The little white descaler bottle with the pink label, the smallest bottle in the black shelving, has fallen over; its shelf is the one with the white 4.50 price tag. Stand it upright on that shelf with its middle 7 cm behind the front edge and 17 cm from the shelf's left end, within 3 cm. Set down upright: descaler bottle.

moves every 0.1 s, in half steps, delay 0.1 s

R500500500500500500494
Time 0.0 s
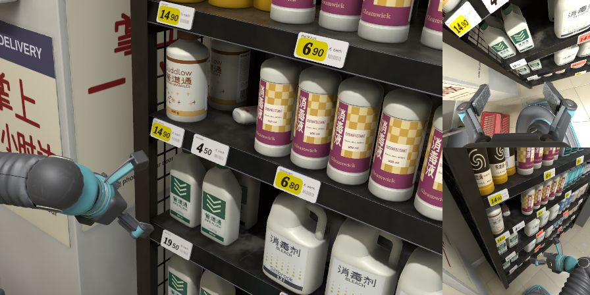C525 R468632462535561571563541434096e368627465

R510488491499498497500
R527468477496496494485
R546450464495492491500
R558436458494490489490
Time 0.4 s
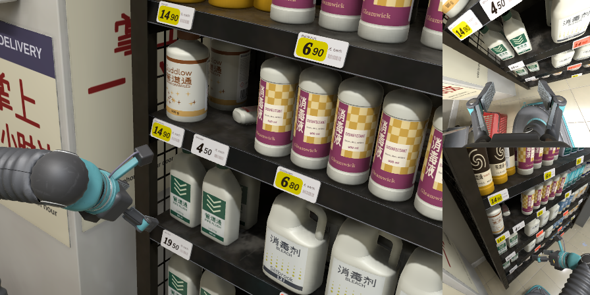C525 R474626458535561571567537435081e375623463

R565428456495488487500
R567424462495488487487
R571424477494490489500
R574426495491490490490
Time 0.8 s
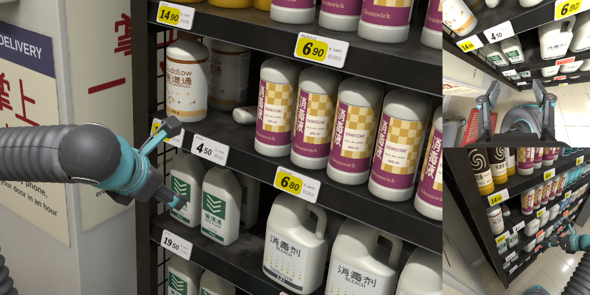C525 R488610450534562571575528439060e391614453

R570432524490492489500
R564442554489498491500
R548450580490502489500
R538460593490504487500
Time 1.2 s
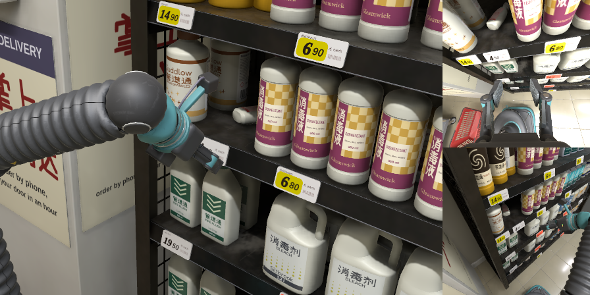C525 R501598460536566566578517440053e400611441

R524470600491508485500
R513480600494510484500
R502484599497510481500
R501492598503510477500
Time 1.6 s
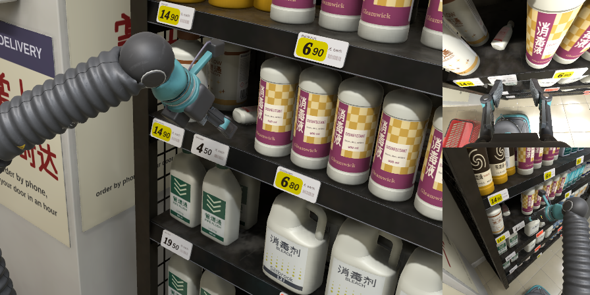C525 R505593481547565560575506434053e399611432

R498500589511510474500
R495506561519506471500
R495512533524502471500
R495514511523500477500
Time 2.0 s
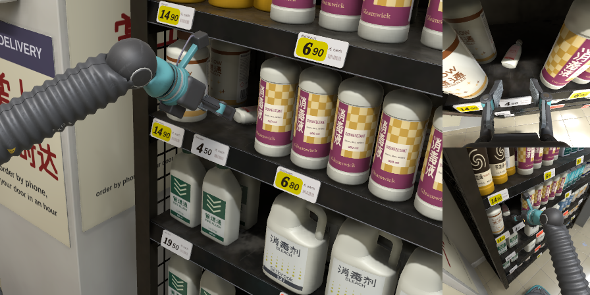C525 R504594495561548563572499431053e392613423

R497512501518500484500
R498506499510500491500
hold
hold
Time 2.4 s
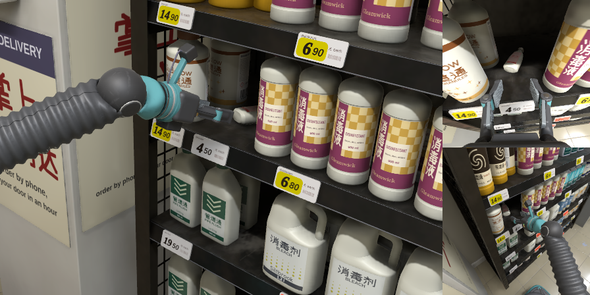C525 R504596495564537567572500431053e386615422

R509500508500502500500
R522500519501502498500
R540502533503504497500
R554502546504504495500
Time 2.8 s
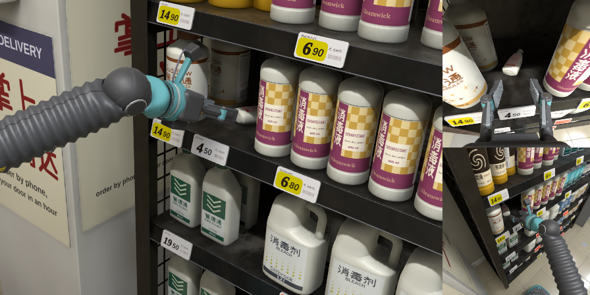C525 R508596499566536566571500430053e391614422

R568504558503504497500
R575504563503504499500
R578502567499504502500
R577502564497502503500
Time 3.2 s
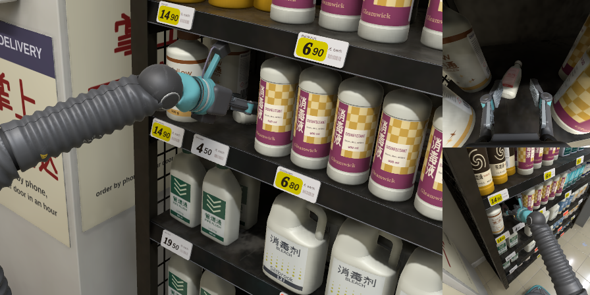C525 R523597512568535565569500428053e407610428

R572504560497500503500
R562502553497500503500
R547502538
R529500524499500502500
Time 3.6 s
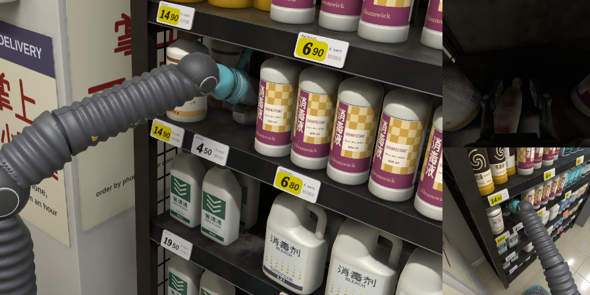C525 R537597523567539563569500427053e422609437

R512500512
hold
hold
hold
R504506502497500503500
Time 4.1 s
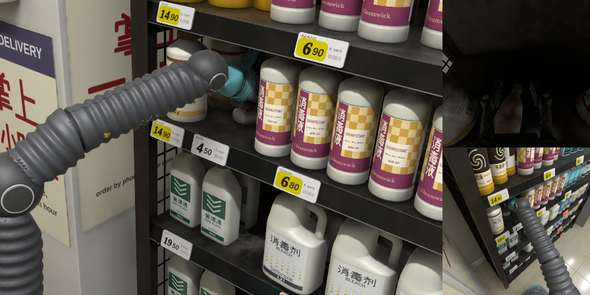C525 R538597525567540563569500428053e424609439

R508514506492500508500
R514524513488500512500
R518530514486500516500
R516530514486500516500
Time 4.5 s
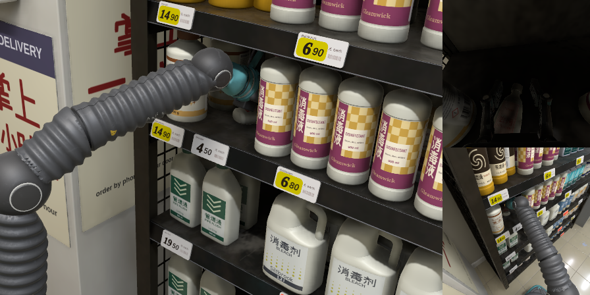C525 R540601527564548561569500428053e430609442

R511524509488500512500
R507514505492500508500
R504510502496500505500
hold
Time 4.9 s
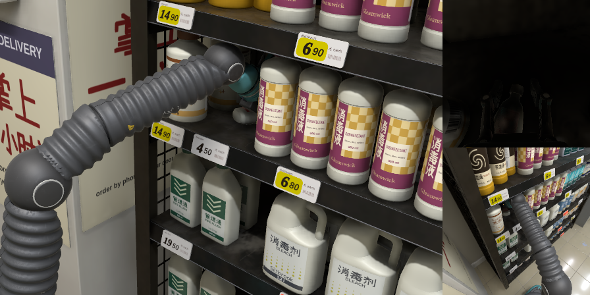C525 R542606529560557557569500428053e434610446

R500500500
R500498500500500500470
hold
R500500500
